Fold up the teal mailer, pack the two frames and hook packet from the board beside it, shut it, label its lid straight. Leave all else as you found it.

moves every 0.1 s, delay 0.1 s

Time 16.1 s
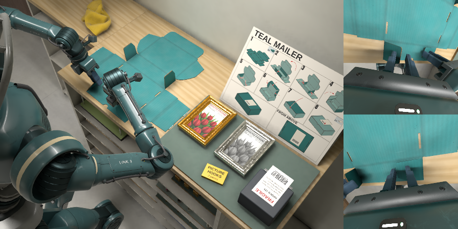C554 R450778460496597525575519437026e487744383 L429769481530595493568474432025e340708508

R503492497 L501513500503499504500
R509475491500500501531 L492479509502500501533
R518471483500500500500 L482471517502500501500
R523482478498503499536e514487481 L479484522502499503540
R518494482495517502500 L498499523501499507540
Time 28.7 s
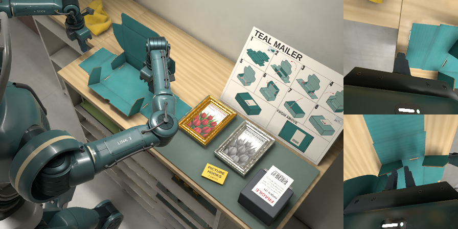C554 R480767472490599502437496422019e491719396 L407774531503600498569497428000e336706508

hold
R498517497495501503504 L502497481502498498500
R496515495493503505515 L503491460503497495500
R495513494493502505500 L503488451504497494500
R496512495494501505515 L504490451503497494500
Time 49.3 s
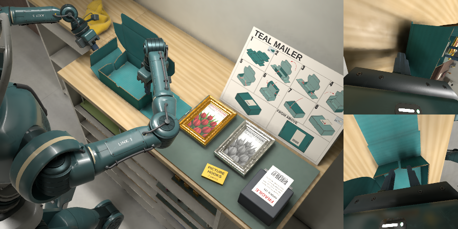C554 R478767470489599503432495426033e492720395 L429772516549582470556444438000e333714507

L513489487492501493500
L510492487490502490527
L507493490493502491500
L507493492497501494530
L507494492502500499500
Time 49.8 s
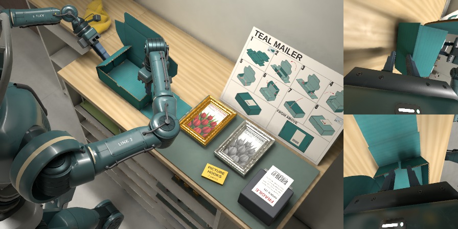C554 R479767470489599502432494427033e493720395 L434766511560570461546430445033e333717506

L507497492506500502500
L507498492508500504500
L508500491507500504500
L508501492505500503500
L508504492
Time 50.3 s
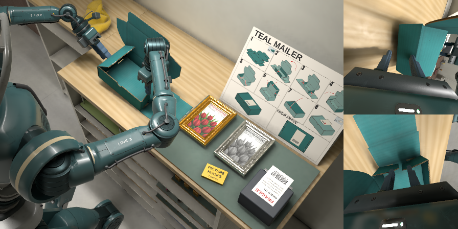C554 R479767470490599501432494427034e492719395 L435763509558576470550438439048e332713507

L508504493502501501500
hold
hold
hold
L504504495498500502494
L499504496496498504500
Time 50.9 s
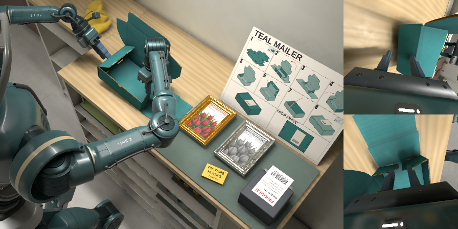C554 R479767470490599501432494427034e492719395 L435763509557577471550440438048e332713507

L496507498498498505500
L494511501501499505494
L493514503503500505500
L493514507503500504494
L490509510503500504500
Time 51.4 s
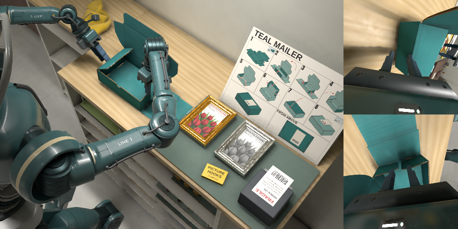C554 R478767470489599502432494427033e492720395 L432766509552580472556443441035e332712507

L488505512503499504494
L486502514503499503500
L485503514502500502494e491494499
L489501512
L493498508500500501494
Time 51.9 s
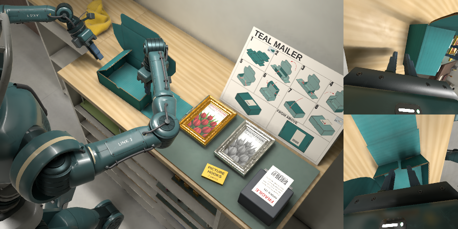C554 R478767470489599502432495426033e492720395 L425768514548584476560449438017e328711506

L496498505
L498499504500500500497
hold
L501501501500500500497
L501501501
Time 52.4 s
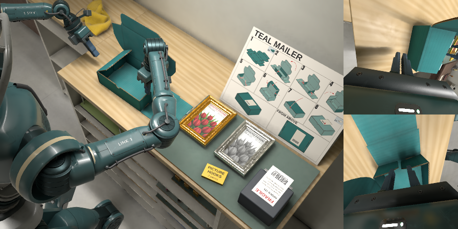C554 R478767470489599502432495427033e492720395 L422767517548585477560449438006e326710506

hold
hold
hold
L507495495496500496530
L513488488493500492540
L518488484493501491540
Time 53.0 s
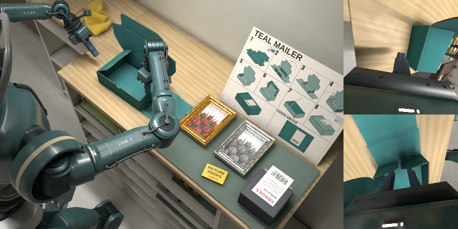C554 R478767470489599502432495427033e492720395 L423766516550583475558446439000e326710506

L521492482496501491540
L522497480501500495540
L521500481506499500530
L517502488508499503500
L511503495509498504500
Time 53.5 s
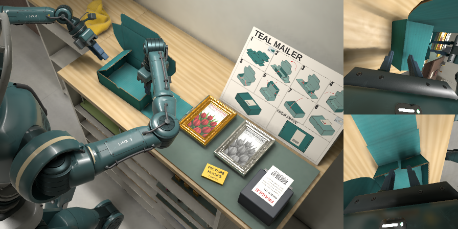C554 R478767470489599502432495427033e492720395 L433762506558577473552439440043e329712506

L508503497509497505500
L507504497509497505496
L508507496510499500500
L509511495511499495495e501500500
L506514496511498498500e503497501
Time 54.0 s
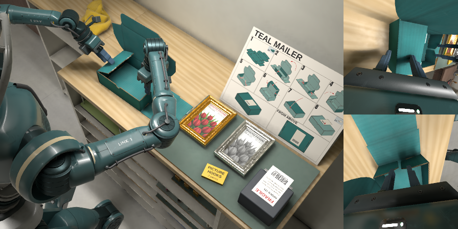C554 R478767470490599502432495427033e492720395 L438763504555583490558454432051e334709508

L503514498512496503496e510498501
L501516499510496506500e513502501
L500517501506496507491e514502501
L499517503505496508500
L500513502505496508500
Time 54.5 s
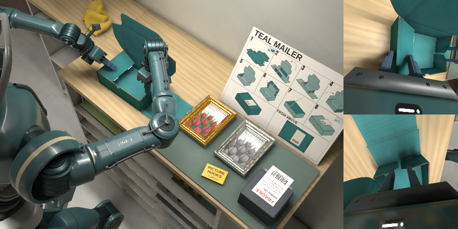C554 R478767470490599503432495427034e492720395 L439769503552585509563469429035e338708508

L500513502506496508500
L499512502506496508497
L498510502506495508497
L497509501506495507497
L496508501507495506500
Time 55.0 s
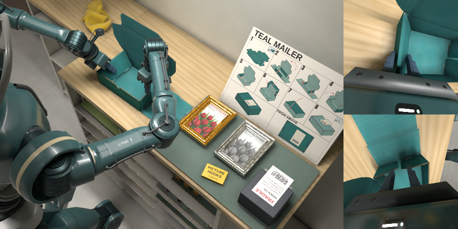C554 R478767470490599503432495427034e492720395 L438773503540589523571485431031e346708508

L496507501507496507500
L496505501509494509500
L496504501511493510472
L496504502508494508500
L495505503
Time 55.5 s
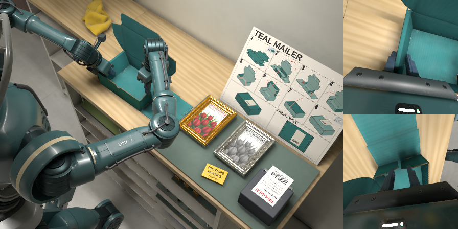C554 R478767470489599503432495426034e492720395 L437774502526588540578505438027e356707507

L494506505501498503500
L494506506499500501500
L495506506498501500500
L496505505498501501500
L497506504499501502500
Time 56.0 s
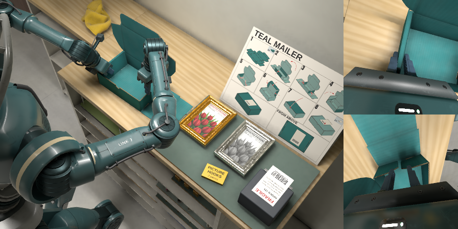C554 R478767470490599503433495426034e492720395 L436774503530588538578501437015e352708508

L498506503499502502500
L499506502499501502500
hold
hold
R501502498
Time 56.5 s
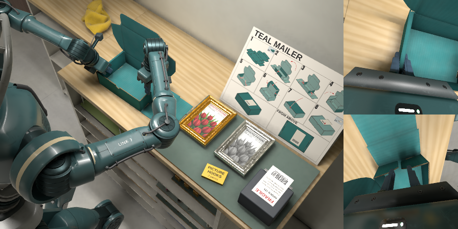C554 R478767470490599503432495426034e492720395 L435774503531588537577500436009e351708508

R500489499498499501467
R497486504501492501500
R495488508505483499500
R494494511508475498500
R492495513509471498500
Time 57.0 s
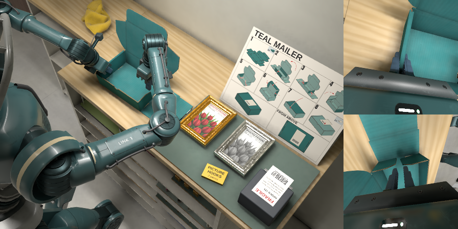C554 R477762471489599503442497419012e492718396 L435774503531588537577500436008e351708508

R491495514510468498500
R491495514510467498500e500496501
R491497514510468498500
R490497514511468498500
R489498515511467498500
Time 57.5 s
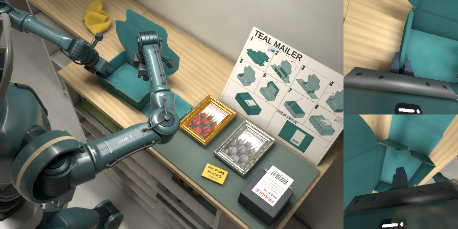C554 R473759478488598515496515401000e492717396 L435774503531588537577500436008e351708508

R488498516510467498500
R482499521508468496500
R476500527507468493500
R472502530507467492500
R472503530507468492500
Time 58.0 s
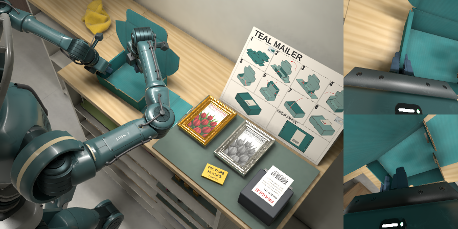C554 R463758488483596523554529421000e487717403 L435774503530588537577500436008e351708508

R472503529507468492500e476493525
R472503529507468492500e474493524
R472504528507468493500e472493524
R474505527507470493500e470496523
R481507520505480495500e476500516
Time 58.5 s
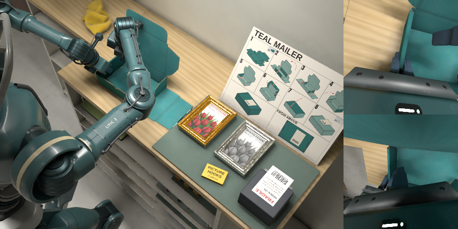C554 R448759503481595525592526469000e473714416 L435774503530588537577500436008e351708508

R488509512502491498500e484502509
R496511505
R499512502
R500514501
R500515500
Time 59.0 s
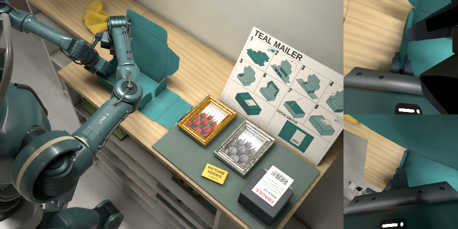C554 R442764509481595526597523489000e465715421 L435774503530588537577500436008e351708508

R501521500
R501526500
R501527500
hold
hold
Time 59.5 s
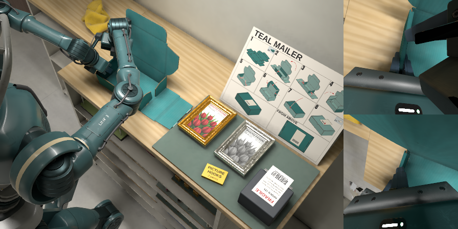C554 R442764509480594528597524489000e466716421 L435774503531588537577500436009e351708508

R501503503499500500510 L501503503499500500500
R501503503499500500505
hold
hold
hold
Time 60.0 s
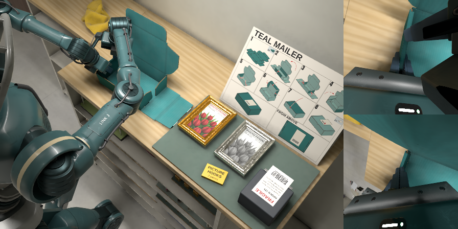C554 R442764510479594528596524489000e466716421 L435774504531588537577500436009e350708508

R500502501497500500500
R498501502494500500500
R496501503
R495503504 L500502500
R496508503
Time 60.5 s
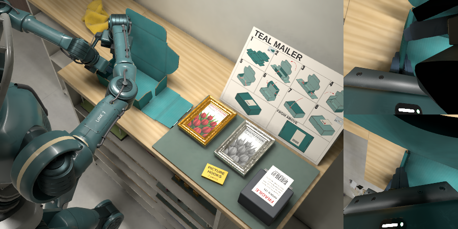C554 R441764511480595523596523488000e461714424 L435774504531588537577499437009e350708508

R497513502500500501500 L501502499500501501500
R497518502
R498523501
R497524502
hold
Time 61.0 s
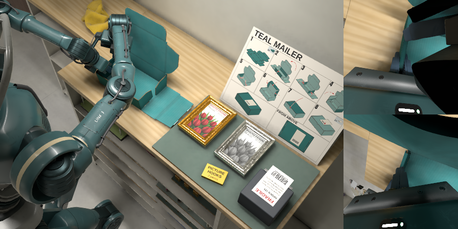C554 R441764511479595523596524489000e460714424 L435774504530588537578500437009e350708508

R501502502500500500500 L501502502500500500500
hold
hold
hold
hold
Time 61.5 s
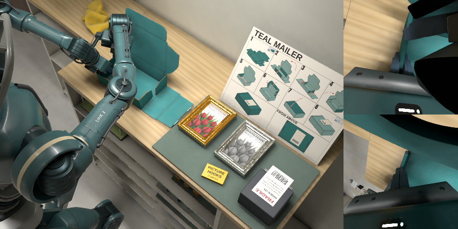C554 R441764511479595524596524489000e461714424 L435774504530588537578500437009e350708508

R499504501
R499507501
R499511501
R499514501
R498518501
hold
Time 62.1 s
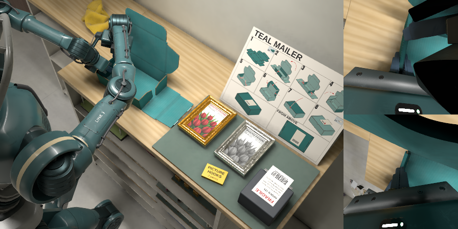C554 R441764511479595524596525489000e460714424 L435774504530588537578500437009e350708508

hold
L500502501500500500509
R499518501
hold
hold
